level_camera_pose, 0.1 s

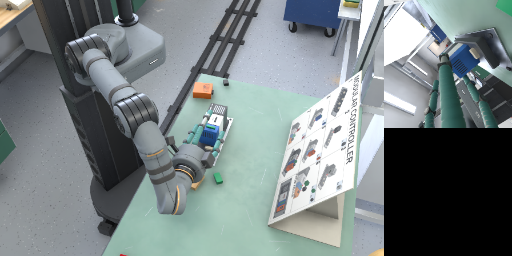R 30 832 775, 36 7 93, -3 100 -7, 83. Camera 934, -2 74 68, 100 3 0
R508708444536507593497600493083

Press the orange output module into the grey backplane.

R507708444
